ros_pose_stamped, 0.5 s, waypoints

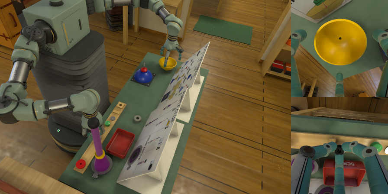R 433 -383 58, 0 0 -100, 41 91 0, 12, tips 0 -14 146, 11 7 146, -13 7 146. L 577 302 85, 0 0 -100, 0 -100 0, 133, tips 0 75 146, 64 -37 147, -64 -37 147. Base. Camera 810 -808 915, -21 64 -74, 92 38 7
right_pose: {position: {x: 0.4330, y: -0.3825, z: 0.0580}, orientation: {x: -0.212, y: -0.977, z: 0.002, w: 0.001}}
right_gripper: {position: 0.0121}
right_thumb: {thumb_x: 0.0000, thumb_y: -0.0143, thumb_z: 0.1460}
right_index: {index_x: 0.0113, index_y: 0.0070, index_z: 0.1457}
right_middle: {middle_x: -0.0128, middle_y: 0.0068, middle_z: 0.1460}
left_pose: {position: {x: 0.5768, y: 0.3023, z: 0.0845}, orientation: {x: -1.000, y: -0.001, z: 0.000, w: 0.000}}
left_gripper: {position: 0.1328}
left_thumb: {thumb_x: 0.0000, thumb_y: 0.0748, thumb_z: 0.1463}
left_index: {index_x: 0.0641, index_y: -0.0371, index_z: 0.1471}
left_middle: {middle_x: -0.0644, middle_y: -0.0371, middle_z: 0.1469}
base: {forward: 0.0000, left: 0.0000, turn_left: 0.000}

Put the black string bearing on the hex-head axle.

right_pose: {position: {x: 0.4457, y: -0.1875, z: 0.1034}, orientation: {x: -0.003, y: -1.000, z: 0.001, w: -0.002}}
right_gripper: {position: 0.0003}
right_thumb: {thumb_x: 0.0000, thumb_y: -0.0119, thumb_z: 0.1448}
right_index: {index_x: 0.0068, index_y: 0.0058, index_z: 0.1437}
right_middle: {middle_x: -0.0069, middle_y: 0.0048, middle_z: 0.1430}
left_pose: {position: {x: 0.5770, y: 0.3027, z: 0.0842}, orientation: {x: -1.000, y: -0.001, z: 0.000, w: 0.000}}
left_gripper: {position: 0.1333}
left_index: {index_x: 0.0645, index_y: -0.0372, index_z: 0.1470}
left_middle: {middle_x: -0.0648, middle_y: -0.0372, middle_z: 0.1468}
base: {forward: 0.0000, left: -0.0001, turn_left: 0.000}
